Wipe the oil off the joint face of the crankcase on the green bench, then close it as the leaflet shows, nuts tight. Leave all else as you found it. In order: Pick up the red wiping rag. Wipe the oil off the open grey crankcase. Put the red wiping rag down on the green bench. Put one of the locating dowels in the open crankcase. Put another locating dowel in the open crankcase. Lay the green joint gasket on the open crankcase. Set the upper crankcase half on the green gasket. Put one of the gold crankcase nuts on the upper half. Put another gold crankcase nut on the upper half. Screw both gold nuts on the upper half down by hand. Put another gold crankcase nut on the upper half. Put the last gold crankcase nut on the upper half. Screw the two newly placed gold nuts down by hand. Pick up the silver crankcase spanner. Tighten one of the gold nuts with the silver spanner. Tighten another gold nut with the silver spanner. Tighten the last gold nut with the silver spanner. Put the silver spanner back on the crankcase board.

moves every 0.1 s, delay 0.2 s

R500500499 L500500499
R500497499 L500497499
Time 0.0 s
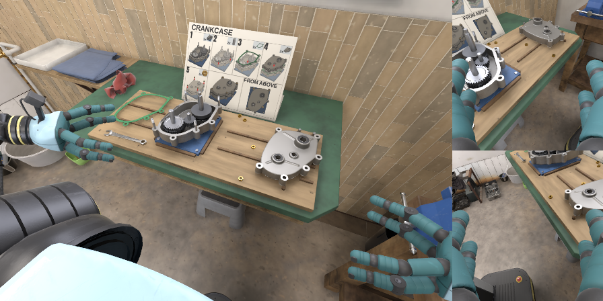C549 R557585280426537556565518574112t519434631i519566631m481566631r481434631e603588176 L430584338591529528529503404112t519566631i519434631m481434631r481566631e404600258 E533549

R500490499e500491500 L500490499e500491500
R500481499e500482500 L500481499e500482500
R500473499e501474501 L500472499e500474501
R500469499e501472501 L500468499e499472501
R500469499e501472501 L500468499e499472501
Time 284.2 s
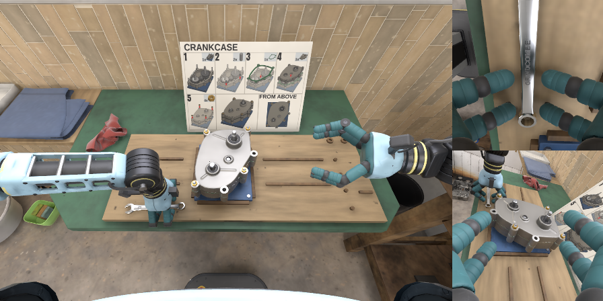C555 R546588310407527526516466593070t518457629i519543630m481543629r481457630e626541233 L457648303500600500497500600021t519519609i519481609m481481609r481519609e389566280 E500555

Lt500495500i500505500m500505500r500495500
hold
Lt500495500m500505500r500495500
Lt500495500i500505500m500505500r500495500
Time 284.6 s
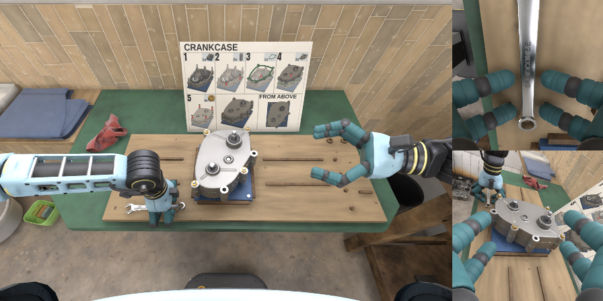C555 R546588310407527526516466593070t518457629i519543630m481543629r481457630e626541233 L457648303500600500497500600015t519516609i519484609m481484609r481517609e389566280 E500555

Lt500495500i500505500m500505500r500495500
Lt500495500m500505500r500495500
Lt500501500i500505500m500505500r500495500
L499500499500499500500t500501500i500499500m500499500r500495500
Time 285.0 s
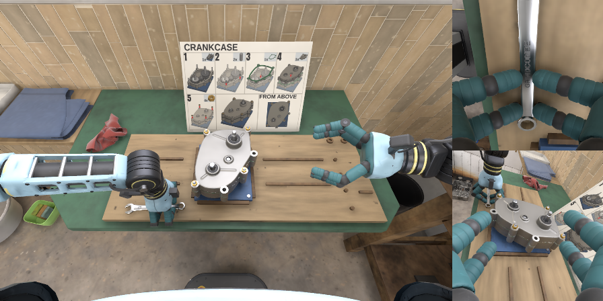C555 R546588310407527526516466593070t518457629i519543630m481543629r481457630e626541233 L457648303500600500497500600004t519510609i519489609m481489609r481511609e389566280 E500555

Lt500497498i500503498m500504497r500497497
Lr500497497
hold
Li500504497m500505497r500497497
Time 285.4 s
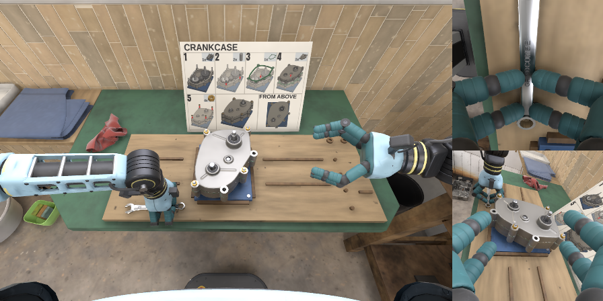C555 R546588310407527526516466593070t518457629i519543630m481543629r481457630e626541233 L457648303500600500496500600003t519510608i519490609m481490609r481509608e389566280 E500555

Lt500497498i500505497r500496497
Lt500496498m500506496r500495497
L500499499i500506496
Lt500495497m500507495r500494496
L500497499i500507495m500508495
L499495499t500495496i500508494m500508494r500493495
L499492499
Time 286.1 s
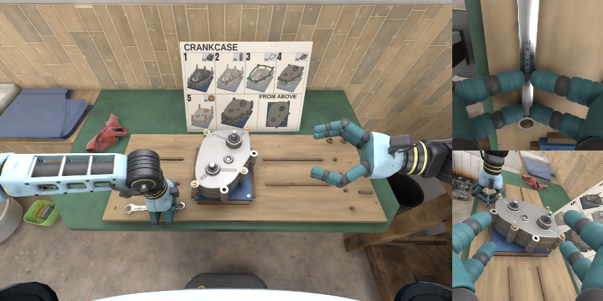C555 R546588310407527526516466593070t518457629i519543630m481543629r481457630e626541233 L457648303500600500496500600003t519509609i519490609m481490609r481509608e389566280 E500555

L499488499t500494495i500509493m500509493r500492494
L500486499
L500488499t500493495i500510492m500511492r500490493
hold
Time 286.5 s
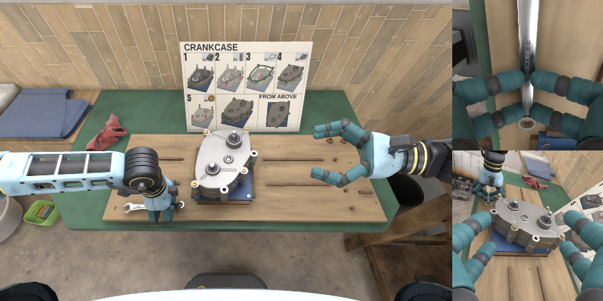C555 R546588310407527526516466593070t518457629i519543630m481543629r481457630e626541233 L457644303500600500496500600003t519509609i519490609m481490609r481509608e388565280 E500555

Lt500492494i500511491m500512491r500489492
hold
Li500513490m500513490r500488491
L499500499500501500500
L499499501500504500500t500491493i500514489m500514489r500487490
L498499503500509500500
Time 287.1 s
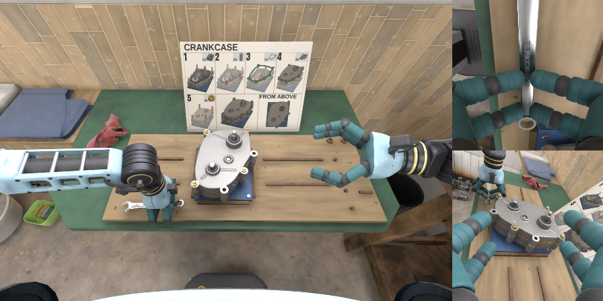C555 R546588310407527526516466593070t518457629i519543630m481543629r481457630e626541233 L457643303500600500496500600003t519509609i519490609m481490609r481509609e388564280 E500555

L497499507500517500500t500490492i500515488m500515488r500486489
L496500510501524501500
L495499512501529501500t500489491i500516486m500516486r500485487e503494505
L495499513501531501500e503492506
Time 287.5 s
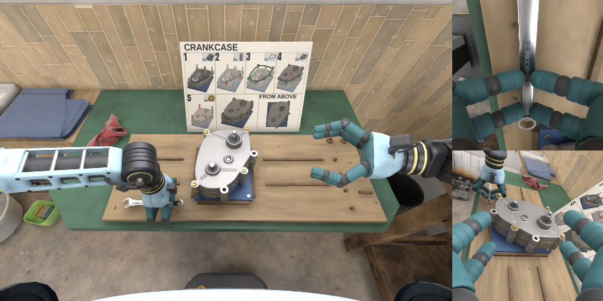C555 R546588310407527526516466593070t518457629i519543630m481543629r481457630e626541233 L456642305500600500509500600003t519509609i519490609m481490609r481509609e388564280 E500555

L495499513500532501500i500517485m500517485
L495499513500532501500t500489490i500517484m500517484r500484486
L495499514501532501500
L495499513501532500500t500488489i500518482m500518483r500483485
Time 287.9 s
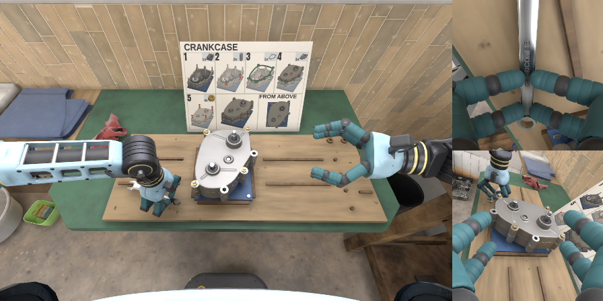C555 R546588310407527526516466593070t518457629i519543630m481543629r481457630e626541232 L455642309499600500545500590003t519509609i519490609m481490609r481509608e389561282 E500555

L495499514501532500500
L495499513501532500500
L495499513501532501500
L495499513501532501500
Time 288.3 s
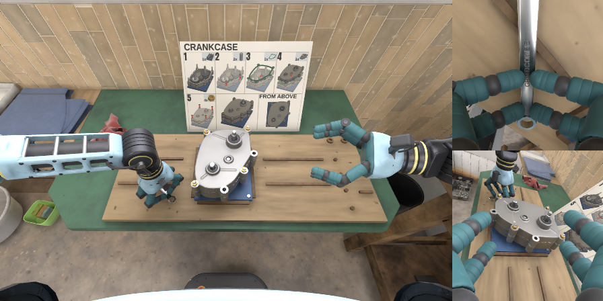C555 R546588310407527526516466593070t518457629i519543630m481543629r481457630e626541232 L453642314499600501575500566003t519509608i519490609m481490609r481509608e389560283 E500555

L495499514501532500500
L495499514501532500500
L495499513501531500500m500519482e503494504
L495500511501528500500
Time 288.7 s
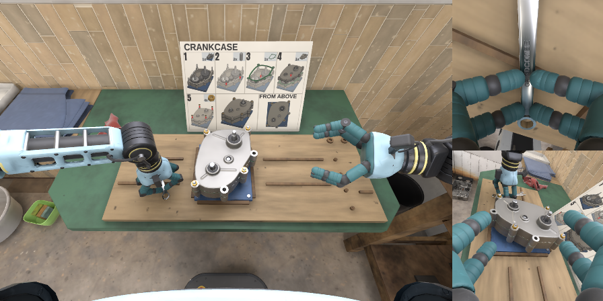C555 R546588310407527526516466593070t518457629i519543630m481543629r481457630e626541232 L452642319499600502594500533003t519509608i519490609m481490609r481509608e390559283 E500555

L497503508501521500500
L498507505501514500500
L499510502
L499510500500503500500t500490492i500515486m500515487r500486489
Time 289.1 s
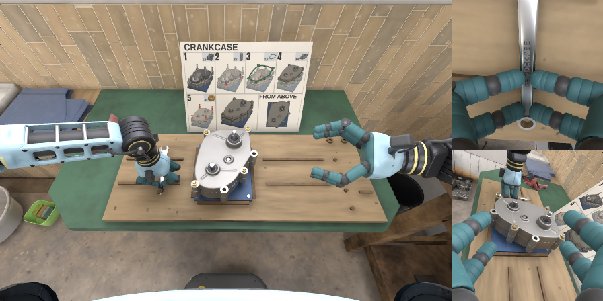C555 R546588310407527526516466593070t518457629i519543630m481543629r481457630e626541232 L450643323500600503600500503003t519509608i519490609m481490609r481509608e391558284 E500555

L499507500t500497498i500506496m500506496r500495497
Lt500501500i500499500m500499500r500501500
Lt500504500i500496500m500496500r500504500
Lt500506500i500494500m500494500r500506500
